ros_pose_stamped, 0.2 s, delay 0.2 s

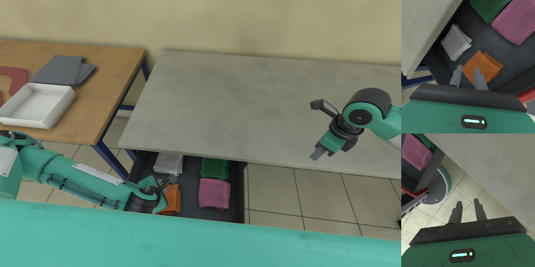R 446 -341 964, 0 0 -100, 75 -66 0, 29. L 342 179 800, 54 2 -84, -71 -54 -46, 29. Base. Head 6 54. Camera 126 6 1469, 58 6 -81, 10 -100 0
right_pose: {position: {x: 0.4459, y: -0.3410, z: 0.9641}, orientation: {x: 0.912, y: 0.410, z: -0.001, w: 0.001}}
right_gripper: {position: 0.0288}
left_pose: {position: {x: 0.3416, y: 0.1792, z: 0.8005}, orientation: {x: -0.843, y: 0.460, z: -0.241, w: 0.141}}
left_gripper: {position: 0.0291}
base: {forward: 0.0000, left: 0.0000, turn_left: 0.000}
head: {pan: 0.098, tilt: 0.947}

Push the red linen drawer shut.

right_pose: {position: {x: 0.4461, y: -0.3411, z: 0.9640}, orientation: {x: 0.912, y: 0.410, z: -0.001, w: 0.001}}
left_pose: {position: {x: 0.3240, y: 0.1760, z: 0.8081}, orientation: {x: -0.768, y: 0.534, z: -0.280, w: 0.216}}
base: {forward: -0.0001, left: 0.0000, turn_left: 0.000}
